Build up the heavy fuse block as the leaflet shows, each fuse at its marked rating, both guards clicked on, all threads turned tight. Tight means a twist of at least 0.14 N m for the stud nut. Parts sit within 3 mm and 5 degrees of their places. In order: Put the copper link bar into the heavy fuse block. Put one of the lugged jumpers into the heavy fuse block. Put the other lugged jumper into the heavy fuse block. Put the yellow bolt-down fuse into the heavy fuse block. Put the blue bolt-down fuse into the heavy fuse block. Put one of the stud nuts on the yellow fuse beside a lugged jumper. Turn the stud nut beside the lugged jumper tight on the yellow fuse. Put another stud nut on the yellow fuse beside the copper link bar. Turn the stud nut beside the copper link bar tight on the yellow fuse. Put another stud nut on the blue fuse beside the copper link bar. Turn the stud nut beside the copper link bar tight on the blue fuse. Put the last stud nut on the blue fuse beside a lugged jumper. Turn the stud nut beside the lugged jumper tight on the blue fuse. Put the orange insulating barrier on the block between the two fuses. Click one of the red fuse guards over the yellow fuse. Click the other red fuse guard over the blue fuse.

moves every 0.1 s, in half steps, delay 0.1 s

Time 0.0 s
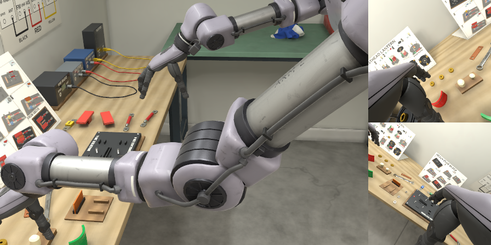C527 R482617520500600500401500513096t515488623i526605624m505606625r484606622l460602603e587552518 L414644415500600500599500487096t515512623i526395624m505394625r484394622l460398603e506577367

hold
Lm500502500
Lm500519499r501511501l501502501
Lm500544485r504542494l505524507
Lm500555462r505563467l511553495
Li500501500m500541456r503551447l512560467
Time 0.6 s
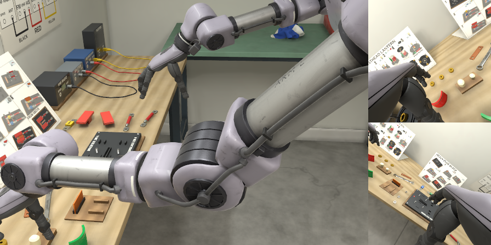C527 R482617520500600500401500513096t515488623i526605624m505606625r484606622l460602603e587552518 L414644415500600500599500487086t515512623i526395624m505427618r486423620l463413609e506577367

Lm500518469r501523457l507539454
Lr500504479l502511465
Li500499500m500501493r500501493l499499485
Lr500500495l500499494
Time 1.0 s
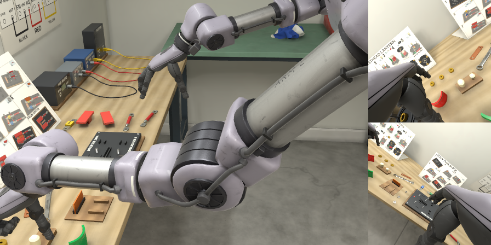C527 R482617520500600500401500513096t515488623i526605624m505606625r484606622l460602603e587552518 L414644414500600500599500487071t515512623i526396625m505456579r489461571l473463564e506577367

Ll500500496 B502498498
Lr500499498 B506492492
Ll500500499 B511484483
B517476474
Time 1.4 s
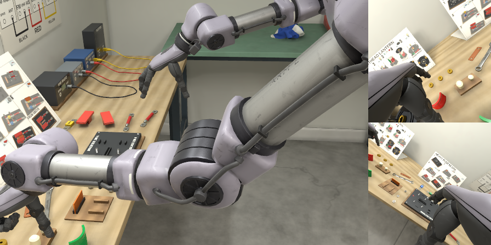C527 R483618523500600500401500514096t515488623i526605624m505606625r484606622l460602603e587552519 L413644418500600500599500486072t515512623i526395625m505457575r489460566l473463559e505577369

B522469467
B527462459
B531455453
B534450448
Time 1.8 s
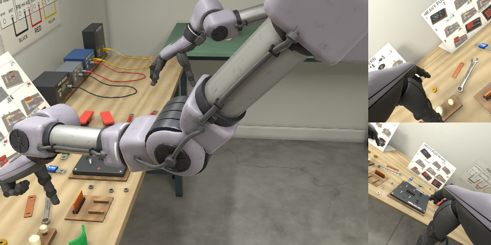C527 R489617546500600500403500524096t515488623i526605624m505606625r484606622l460602603e592552530 L410644449500600500597500476072t515512623i526395625m505457575r489460566l473463559e497577388

B537445443
B538443440
B539441438
B540439436
